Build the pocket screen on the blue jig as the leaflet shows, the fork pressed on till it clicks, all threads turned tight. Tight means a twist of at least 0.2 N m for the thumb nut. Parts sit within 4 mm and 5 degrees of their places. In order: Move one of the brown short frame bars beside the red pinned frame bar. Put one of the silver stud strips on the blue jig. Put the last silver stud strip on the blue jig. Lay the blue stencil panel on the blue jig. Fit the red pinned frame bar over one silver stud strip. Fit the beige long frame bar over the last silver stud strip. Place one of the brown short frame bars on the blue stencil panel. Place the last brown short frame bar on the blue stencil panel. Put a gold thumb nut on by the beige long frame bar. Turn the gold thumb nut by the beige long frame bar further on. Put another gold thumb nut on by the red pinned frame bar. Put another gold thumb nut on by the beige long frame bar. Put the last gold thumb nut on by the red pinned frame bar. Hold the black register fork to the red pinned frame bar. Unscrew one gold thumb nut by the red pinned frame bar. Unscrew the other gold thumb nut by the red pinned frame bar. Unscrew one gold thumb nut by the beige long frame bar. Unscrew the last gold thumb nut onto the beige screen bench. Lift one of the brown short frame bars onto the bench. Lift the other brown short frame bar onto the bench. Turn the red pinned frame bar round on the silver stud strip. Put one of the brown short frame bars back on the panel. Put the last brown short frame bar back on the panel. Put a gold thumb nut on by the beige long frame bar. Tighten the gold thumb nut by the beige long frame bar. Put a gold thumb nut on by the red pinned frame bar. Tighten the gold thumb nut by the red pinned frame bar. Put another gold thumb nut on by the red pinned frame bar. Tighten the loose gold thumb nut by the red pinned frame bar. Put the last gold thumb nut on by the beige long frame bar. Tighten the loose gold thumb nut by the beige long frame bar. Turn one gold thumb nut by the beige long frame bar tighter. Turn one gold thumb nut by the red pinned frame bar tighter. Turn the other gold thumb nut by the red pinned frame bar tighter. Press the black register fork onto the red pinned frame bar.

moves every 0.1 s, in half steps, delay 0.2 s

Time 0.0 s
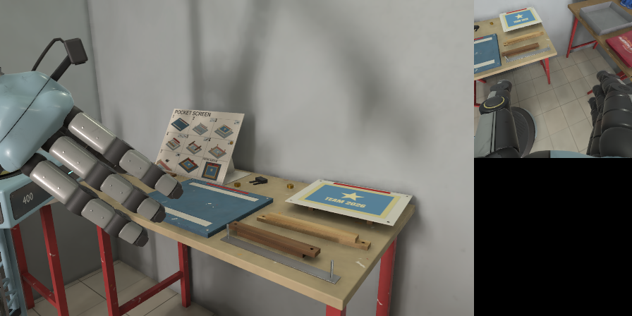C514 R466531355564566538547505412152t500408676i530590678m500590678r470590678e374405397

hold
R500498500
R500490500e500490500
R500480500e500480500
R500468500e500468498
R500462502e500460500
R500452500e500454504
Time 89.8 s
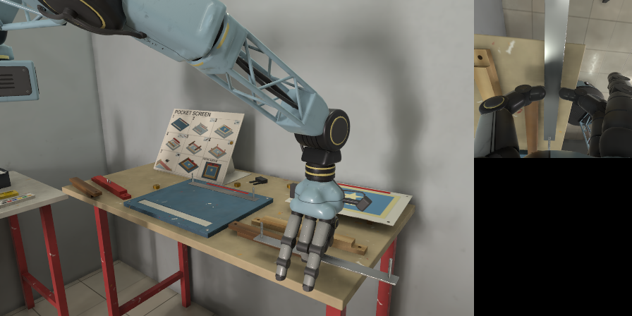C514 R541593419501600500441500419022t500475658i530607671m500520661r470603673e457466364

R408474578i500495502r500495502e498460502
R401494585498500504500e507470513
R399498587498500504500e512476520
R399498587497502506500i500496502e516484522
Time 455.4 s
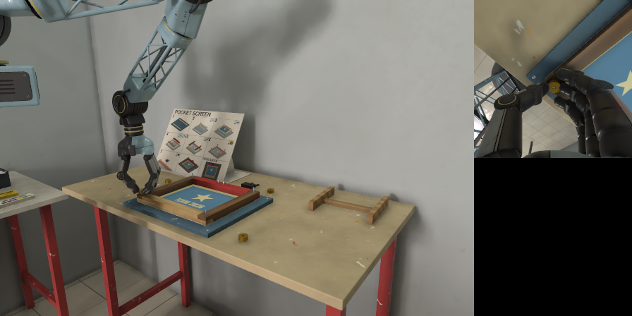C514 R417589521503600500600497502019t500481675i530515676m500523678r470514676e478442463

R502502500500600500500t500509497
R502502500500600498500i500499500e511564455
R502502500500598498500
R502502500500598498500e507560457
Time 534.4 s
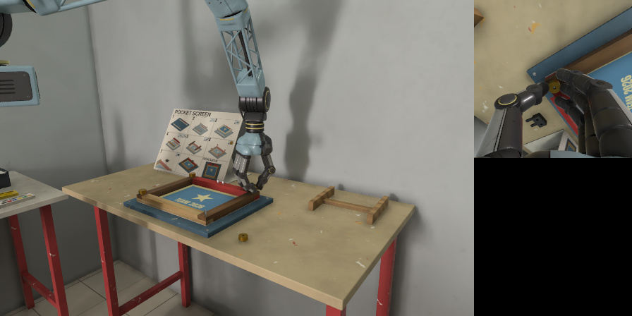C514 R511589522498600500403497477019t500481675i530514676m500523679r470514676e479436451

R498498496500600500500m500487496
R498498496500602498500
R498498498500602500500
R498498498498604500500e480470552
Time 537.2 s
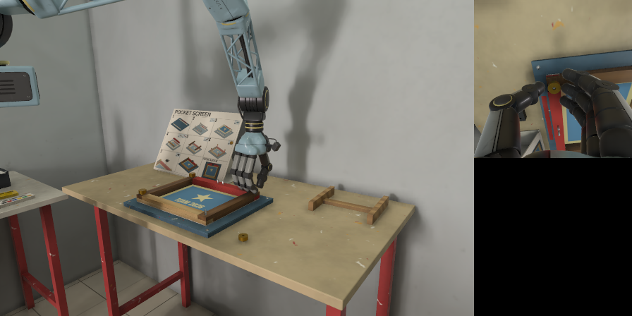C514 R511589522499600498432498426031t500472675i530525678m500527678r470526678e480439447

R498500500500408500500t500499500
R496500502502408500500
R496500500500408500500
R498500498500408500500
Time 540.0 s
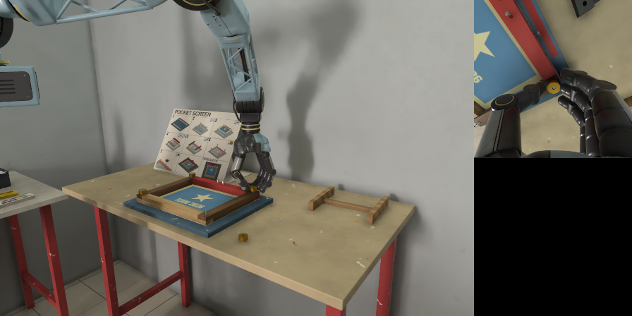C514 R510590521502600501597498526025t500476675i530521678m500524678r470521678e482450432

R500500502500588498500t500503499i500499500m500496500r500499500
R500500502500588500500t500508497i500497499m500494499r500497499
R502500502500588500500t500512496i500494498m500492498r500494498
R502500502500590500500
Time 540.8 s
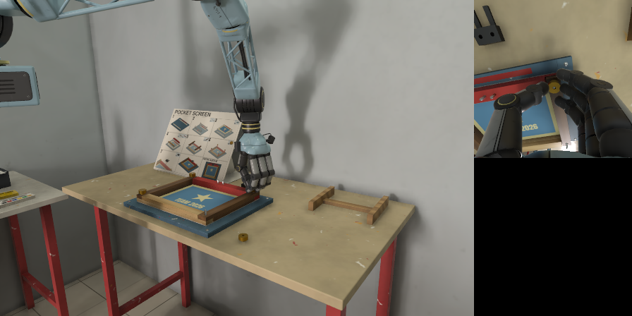C514 R510589522502600499555498416019t500481675i530514676m500523678r470514676e481444440

R502500498500592500500t500509497i500499500r500499500
R502500498498594500500
R502500498498594500500i500499500m500490497
R502500496500594500500
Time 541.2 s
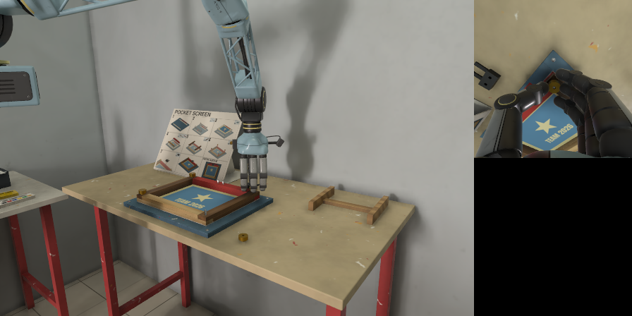C514 R510589522500600498493498400019t500480675i530513676m500523678r470513676e480441444

R500498496500596500500
R500500496500596500500t500508497
R500500498500596500500i500501500
R500500496498598500500t500507498r500501501e490474533
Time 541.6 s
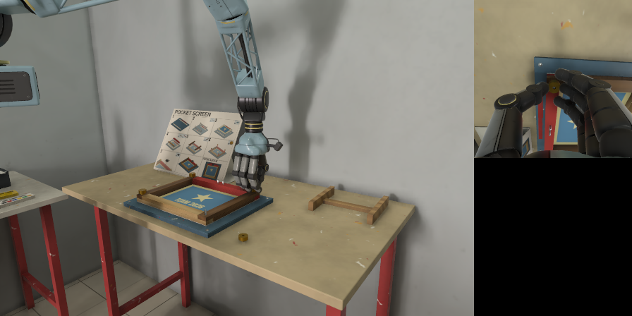C514 R511589522498600498432498427019t500481675i530512676m500523678r470513676e479438448

R500500496498600500500m500491498
R498500498498600500500
R498500496500598498500t500507498
R498500496500600498500t500506498
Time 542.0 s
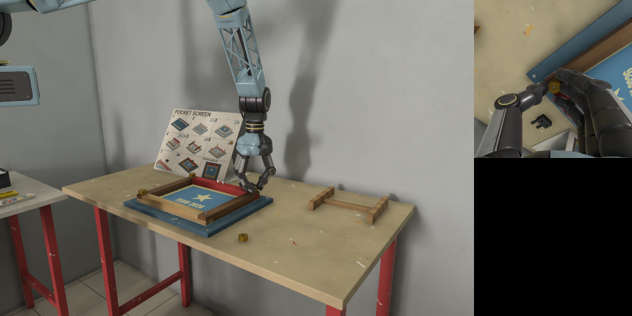C514 R511590522498600499401497487019t500480675i530513676m500523679r470514677e478433455

R496500498500602500500t500505499i500501501m500492498r500501500
R496500498500604500500t500504499m500493498e482474546
R496500498500606500500i500502501r500502500
R496500500500608500500t500503499m500494498
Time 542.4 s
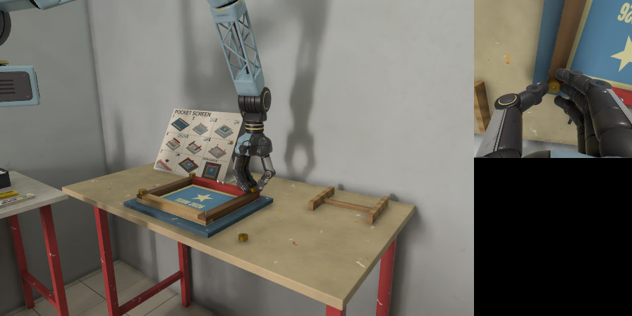C514 R511589521498600501417498555019t500480676i530514677m500522679r470514677e475428462

R496500500500610500500t500502499i500502500m500495498
R498500500500604500500r500501500
R498500500500568500500t500503499m500494498
Rt500506498i500499500m500493498r500499500
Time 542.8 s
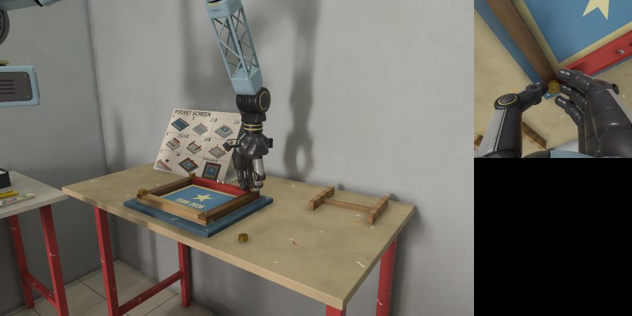C514 R511590521499600503478497598020t500479676i530515677m500522679r470516677e471423471

Rt500509497i500497500m500492498r500498500
Rt500506498i500498500m500493498r500499500
Rt500502499i500501500m500494498r500501500
R500498502500494500500t500501500i500501500m500497499r500501500
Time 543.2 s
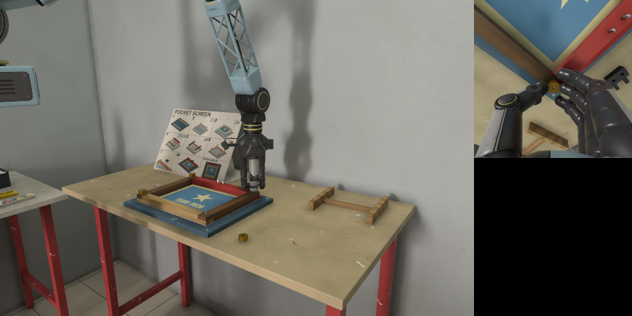C514 R511590521500600503498497600019t500480675i530514677m500523679r470515677e469422476

R500498502500486500500t500501500m500499500e506504485
R500498500500462500500t500500499i500501500m500501500
R500498500500426500500t500500499r500501500
R502500500500402500500t500499500i500502500m500502500r500502500
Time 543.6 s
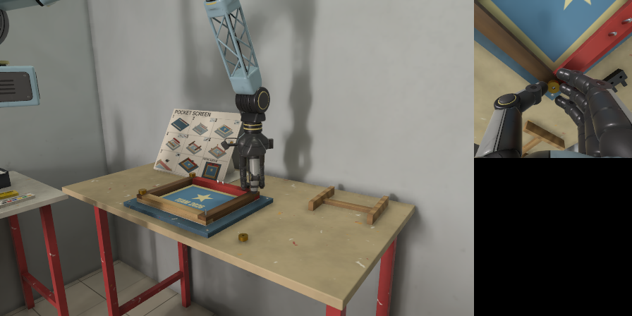C514 R510589521500600503491497600021t500478676i530515677m500523679r470515677e470422475

R504500500500394502500t500499500i500502500
R504500500500396502500t500495500i500506500m500505500r500506500
R502500502500406500500t500493500i500508501r500508501
R500500502500416500500t500495500i500508501m500502499
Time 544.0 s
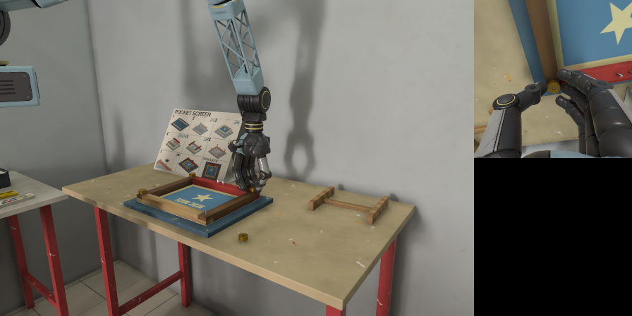C514 R511589521498600501431498573025t500477676i530517677m500525679r470517677e473426465

R498500502500424500500m500499499r500505501e508514481
R500500500500420500500
R500500502502412500500
R500502502500404502500i500501500m500499500r500501500
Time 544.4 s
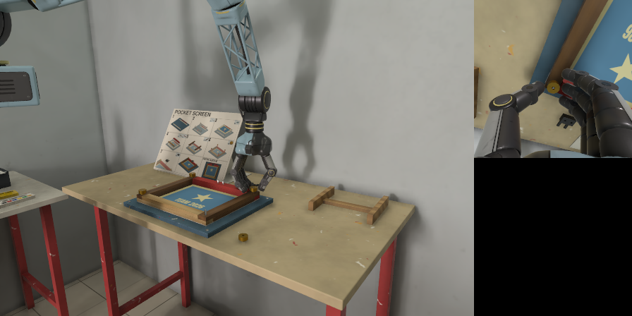C514 R511589521498600500402498522032t500472676i530525678m500527678r470525678e476430458

R500502500500402500500
R500500502500400500500
R498500502500402500500
R498500502500404502500
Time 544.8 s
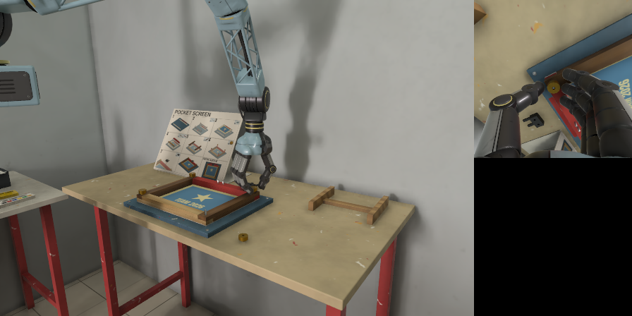C514 R511589521498600498410498456032t500472676i530526678m500526678r470526678e478435452

R498500502500404500500e504516480
R498500500502404500500
R498500502502404500500
R498500500500406502500
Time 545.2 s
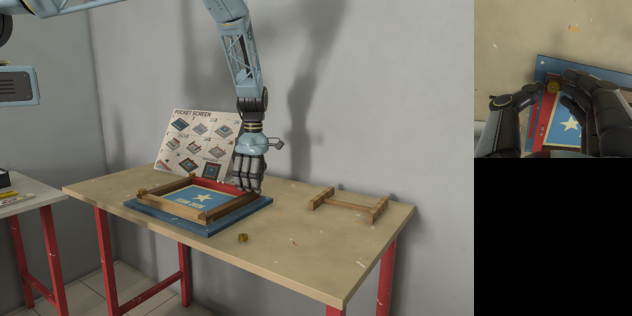C514 R511589522500600497459497409031t500472676i530526678m500526678r470526678e480439447

R498500500500406500500
R498500500500408500500
R498500498500410500500
R498500498500410500500
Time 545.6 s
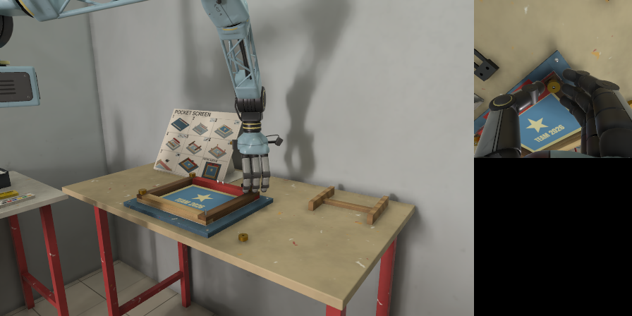C514 R510589522501600498525498403031t500472676i530526678m500526678r470526678e481443442

R498500500500410500500
R498500500500412502500
R498500498500412502500
R500500498500412500500
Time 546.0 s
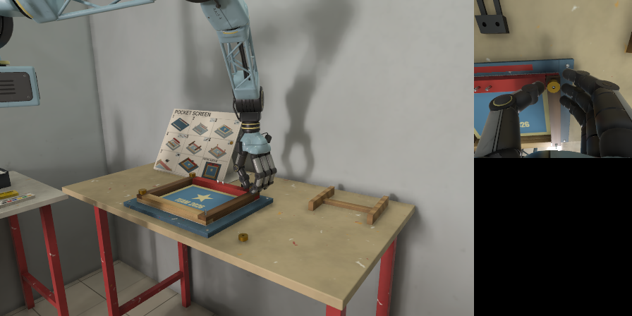C514 R510589522502600499577497437031t500472676i530526678m500526678r470526678e481446438

R500500498500412500500
R498500498500414500500
R500502498500414502500
R500500498500414502500
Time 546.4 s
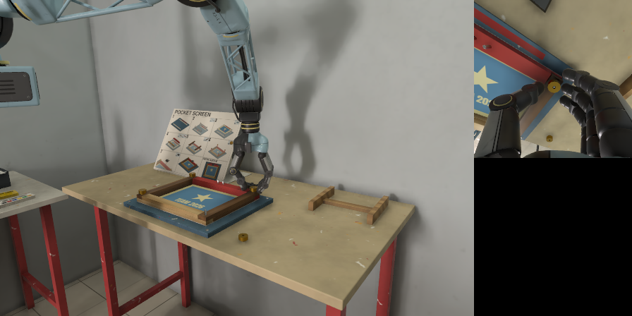C514 R510589521503600500600497494031t500472676i530526678m500526678r470526678e481448435

R500502500500414500500
R500502498500426500500
R500502498500456500500
R502500498500484500500
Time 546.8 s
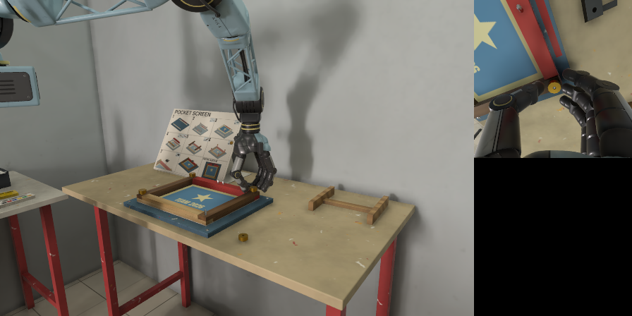C514 R510590521502600501586497551031t500472676i530526678m500526678r470526678e482451431

hold
hold
R500500500500520500500t500501500r500499500
R500500500500542500500t500504500i500496500m500496500r500496500
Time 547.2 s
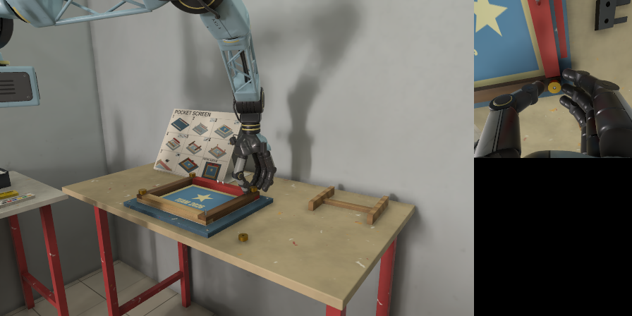C514 R510590521502600502578498562031t500472676i530526678m500526678r470526678e482452430

R500498502500564500500t500505500i500495500m500495500r500495500e499478524
R500498502500578500500t500505500m500495500r500495500
R500498502500586500500t500505500i500495500m500501500r500495500
R498500502500588500500t500501500i500499500m500499500r500500499
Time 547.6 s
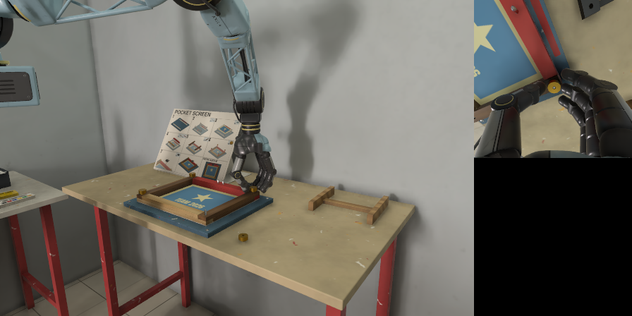C514 R510590521502600501594498534026t500475676i530522678m500524678r470522678e481450432

R500500500500588498500t500504498i500498499m500497499r500499499
R500500502500588498500t500510496i500495498m500492498r500495498
R500500502500588500500t500512495i500494498m500491497
R502498502500590500500t500511496m500492498r500495499
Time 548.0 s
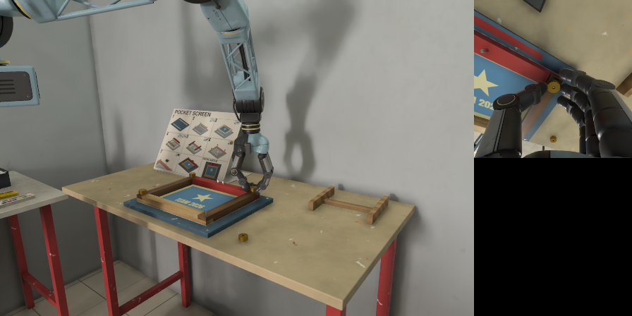C514 R510590521502600500596497473022t500478675i530519678m500523678r470520677e481446437

R504498502500590500500m500491498
R502498500500590498500r500498500
R504498500500590498500
R504498498500592500500t500510497m500490497
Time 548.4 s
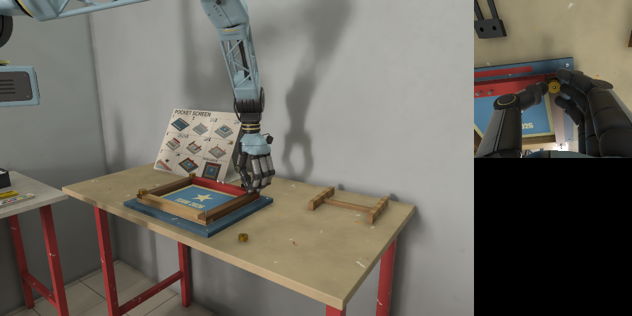C514 R510590522501600498561498421020t500480675i530514676m500523678r470514676e481443441

R504498498500594500500i500499500
R504498498500596500500
R504498496500596498500m500490497r500499500e493476529
R504498496498598500500t500511496i500499500
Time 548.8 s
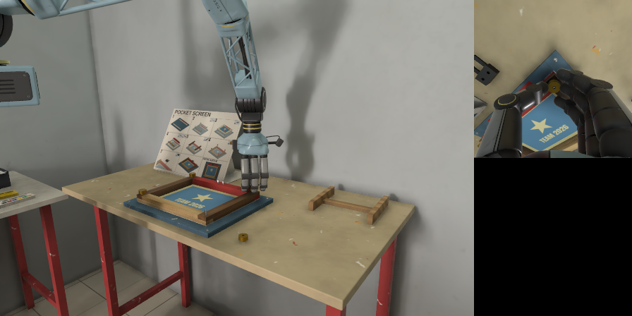C514 R510590522500600498501498400020t500480675i530514676m500523679r470513676e480440445

R502498496498598500500
R503498494500598500500m500489497
R503498494500598498500t500510497
R503498494500600500500t500509497m500489497
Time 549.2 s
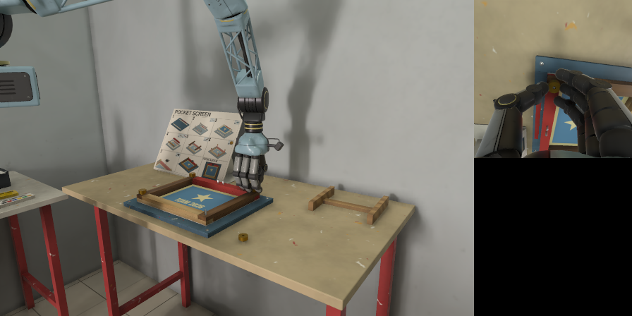C514 R511590522499600498437497422020t500480675i530513676m500523679r470513676e479436451

R500498496498602500500t500507497i500501500m500490497r500501500e488472537
R500498496500602500500t500506498i500501501
R500498496500602500500i500502501m500491498r500502501
R498500496500602500500t500505499
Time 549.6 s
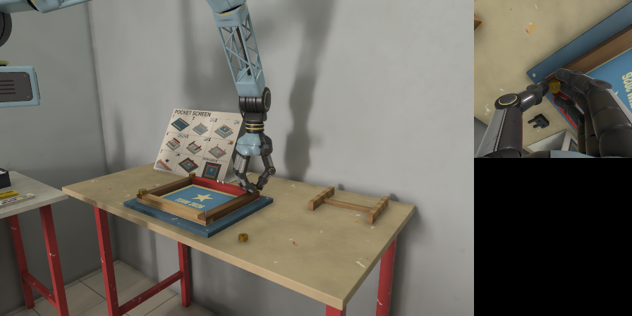C514 R511590522498600500400498491020t500480675i530513676m500524679r470513676e476430459

R498498496498604500500t500505498m500491497
R498498498498606500500t500504498i500501500m500492497r500501500e480474552
R496498498500610500500t500503499i500502501
R496498498500612500500m500493498r500502500
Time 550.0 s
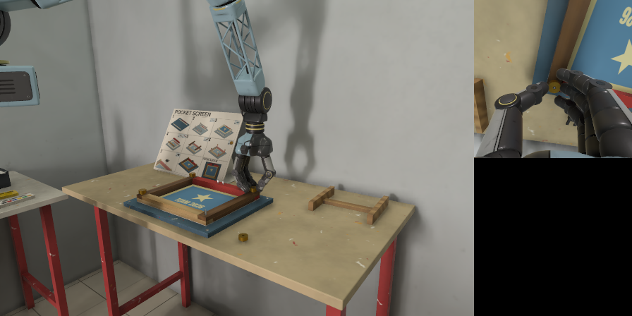C514 R511590521498600501415498552020t500480676i530515677m500523679r470514677e474427464

R496498498500612500500t500505498i500501500m500492498r500501500
R498498500498606500500t500507498i500499500r500499500
R498498500498570500500i500499499m500491497r500499500
R498498500500530500500r500498500
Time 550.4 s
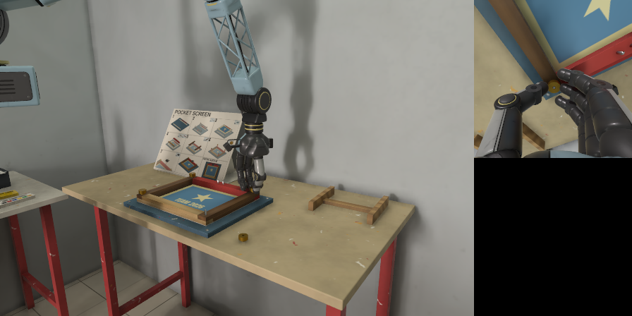C514 R511590521499600503476497597021t500479676i530516677m500523679r470516677e470422474

Ri500499500
Rt500504499i500501501m500493498r500501501
Rt500501500i500502501m500494498r500502501
hold
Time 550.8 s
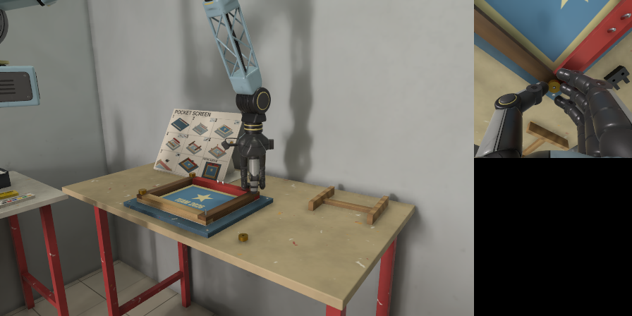C514 R511590521499600503499497600020t500480676i530515677m500523679r470514677e468421479

R500498500500498500500i500501500m500495499r500501500
R500498500500490500500t500501500i500499500m500498500r500499500
R500498500500476500500i500499500m500501500r500499500e509504479
R500498500500442500500t500500499i500500499r500500499
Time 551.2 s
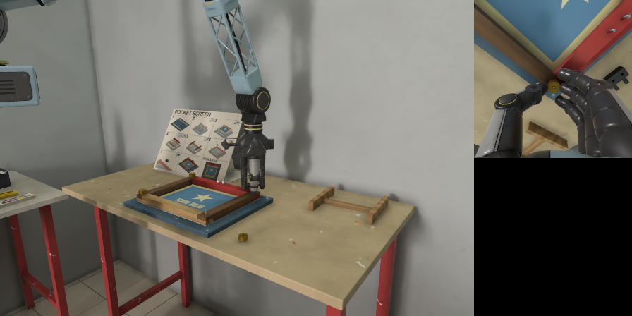C514 R511589521499600502497498600021t500479676i530517678m500523679r470516678e468421479

R502500500500410500500t500499500i500501500m500502500r500501500
R502500500500392500500t500499499i500502500r500502500
R502500502500392500500t500496500i500504501m500503500r500504501
R502500502500394500500t500493499i500508500m500506499r500509500
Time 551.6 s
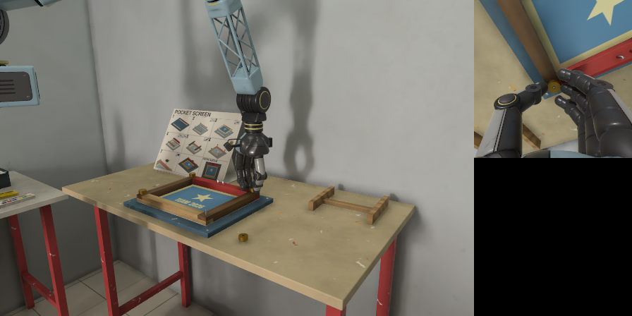C514 R511589521499600502453498588024t500478676i530516677m500525679r470515677e470423472

R502500500500396502500t500494500i500508500m500504499r500509500
R502500500500400502500t500496500i500506500m500501499r500507500
R500500500502410500500m500498500e512518469
R498502502502418500500m500497500
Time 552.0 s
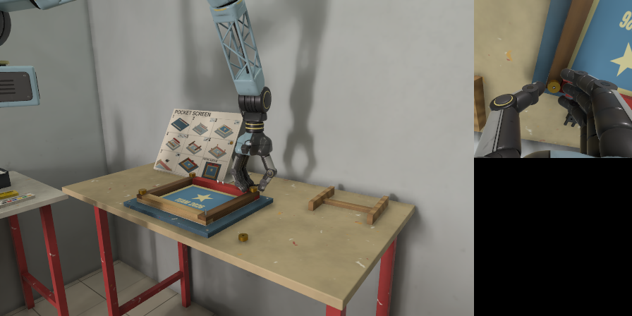C514 R511589521498600500405498532034t500472676i530524677m500529678r470524677e475428462

R500500502500422500500e506512485
R500500502500416500500
R500500502500410500500
R498500502500404500500
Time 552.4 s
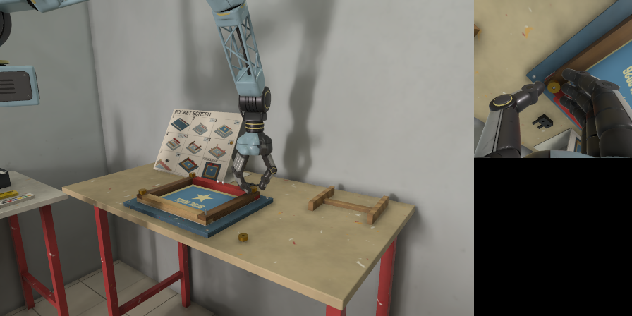C514 R511589521498600499406498466032t500472676i530525678m500527678r470525678e477432456

R498500502500402500500
R498500500500402500500
R498500500500404502500
R498500500500406502500
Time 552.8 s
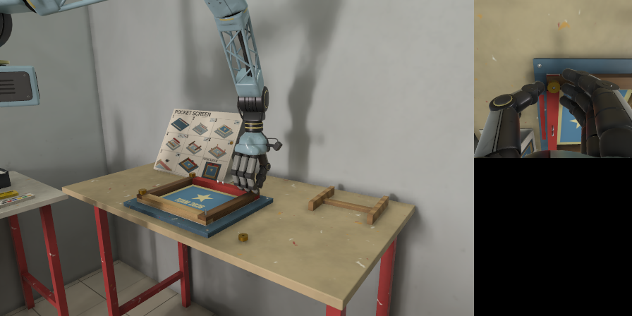C514 R511589522499600498441498419031t500472676i530525678m500526678r470526678e479436451

R498502500500406500500
R498502502502406500500
R498498500500406500500
R498500498500408500500
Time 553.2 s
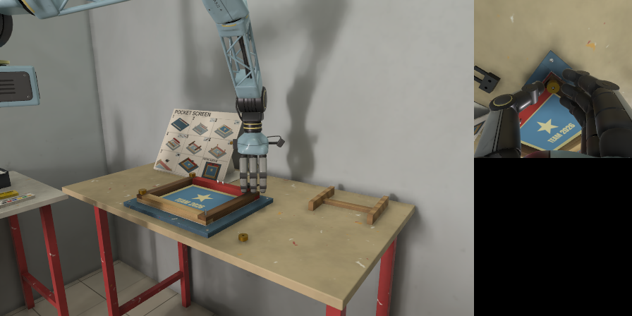C514 R511589522501600497505497400031t500472676i530525678m500526678r470526678e480440446

R498500500500408500500
R498500500500410502500
R498498498500410502500
R498500498500412500500
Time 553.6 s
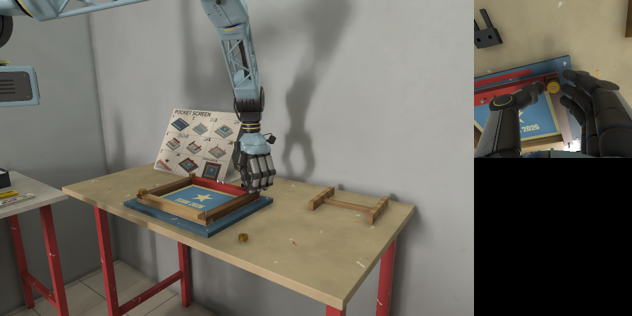C514 R510589522502600498570497429031t500472676i530525678m500526678r470526678e481444440

R498502498502414500500
R498500498500414502500
R500500498500412502500
R502500500500412500500
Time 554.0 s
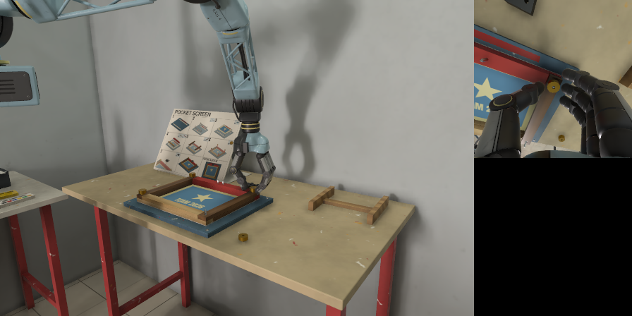C514 R510589521502600500597498475031t500472676i530525678m500526678r470526678e481446437

R500502498500414500500
R500502498500416500500
R500502500500434500500
R500500500500466500500
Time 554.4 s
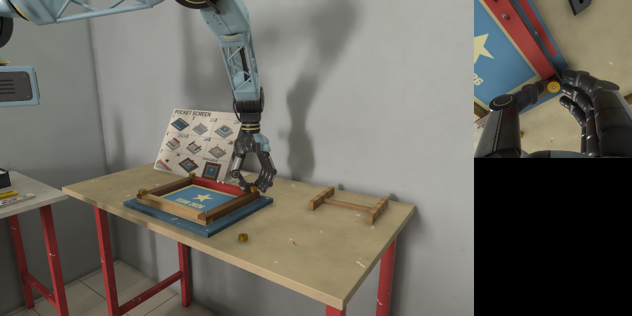C514 R510589521502600501593498536031t500472676i530525678m500526678r470526678e481449433

hold
hold
hold
R500500500500520500500t500504500i500498501m500496500r500497501
R498500500500540500500t500505500i500496501m500495500r500496501e499488510
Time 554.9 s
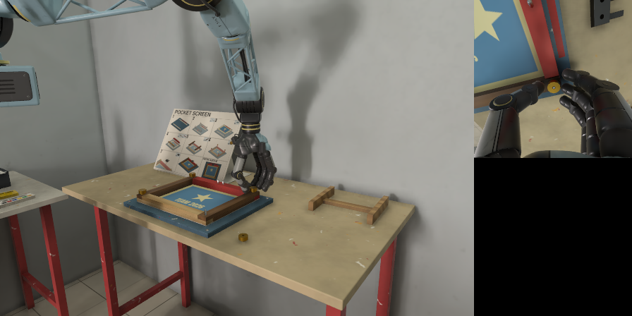C514 R510589521502600501583497556031t500472676i530525678m500526678r470526678e482451432

R498500500500562500500t500505500i500496500m500495500r500496500e497472524
R498500502500578500500t500505500i500494500m500499500r500494500
R500500502500586500500t500501499i500499499m500498499r500498499
R500500502500588500500t500504498i500498499m500496499r500497499
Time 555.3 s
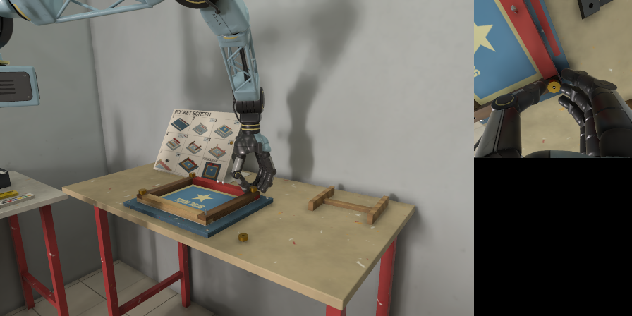C514 R510590521502600501594498534025t500475676i530522678m500524679r470523678e481448434

R500498500500588500500t500508497i500497498m500494498r500497498
R500498502500588498500t500511496i500495498m500493498r500496498
R500498502500590498500i500496499
R502500502500590500500i500497500m500492498r500497500
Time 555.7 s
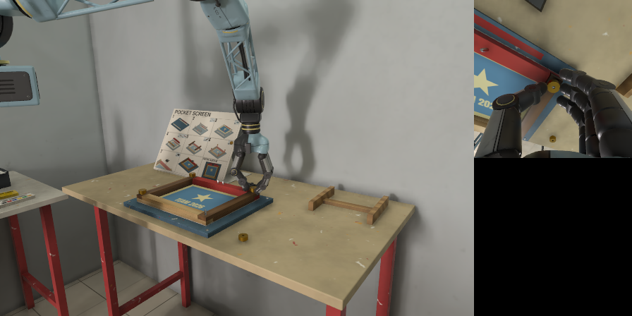C514 R510590521502600500596498473022t500478675i530519677m500523678r470519677e481445439

R504500502500590500500i500498500m500491498
R504500500500592500500i500498500r500498500
R504500498500592498500t500509497m500490497
R504500498500594498500r500498500
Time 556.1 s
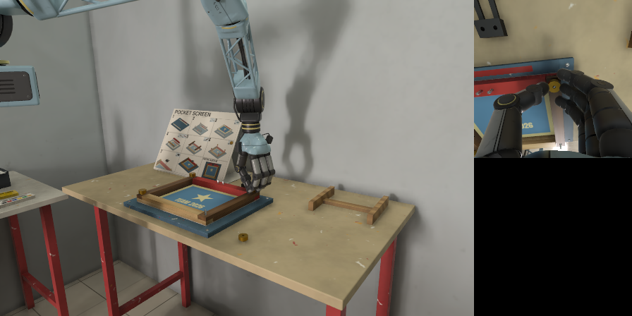C514 R510590522501600498555498417019t500481674i530515676m500523678r470515676e480441444

R504500498498596500500i500499500
R504500496498598500500r500499500e492478533
R504500496500596500500
R503500494500596500500i500499500m500490497
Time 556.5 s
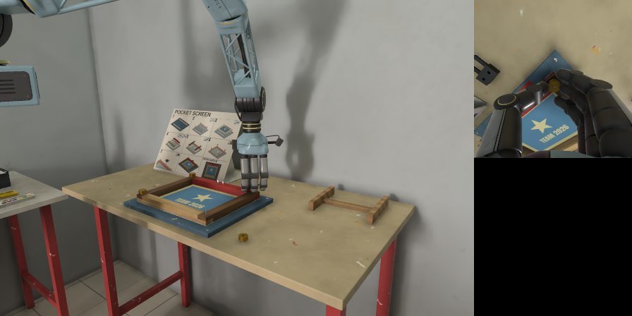C514 R510589522500600498501498400019t500480674i530514676m500522678r470513676e479438448

R503500494500598500500r500499500
R503500494498600500500
R501500494498602500500
R501500494498604500500e487476541
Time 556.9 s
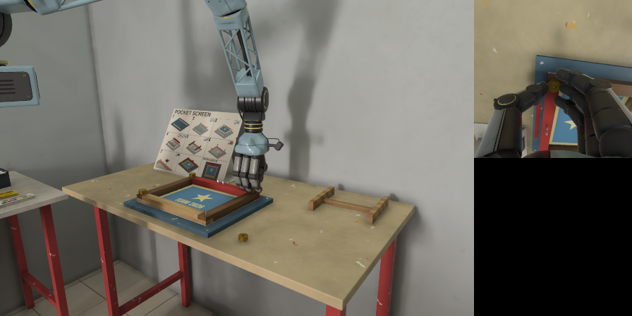C514 R511589522499600499437498422018t500481674i530513676m500522678r470513676e478434454

R501500494500606500500t500508498m500489497
R501500494500606500500
R499500494498606500500t500507498
R496500496498606500500t500506498m500490497r500501500
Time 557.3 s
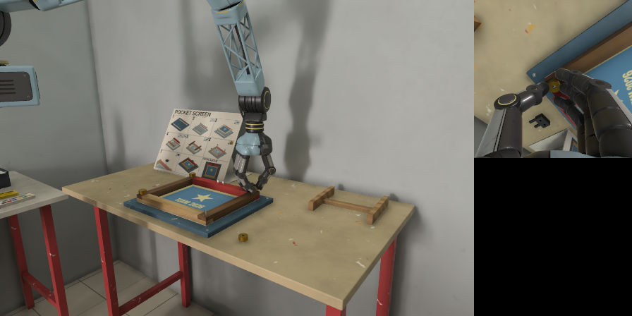C514 R511589522498600500400498494018t500481674i530513676m500523679r470512676e475428462

R496500498500608500500t500504499i500501500m500490497e480476552
R496500498500612500500t500503500i500502501m500491498r500502501
R496502498500614500500t500502500m500492498r500502501
R496502498500616500500t500502500i500502501r500502501
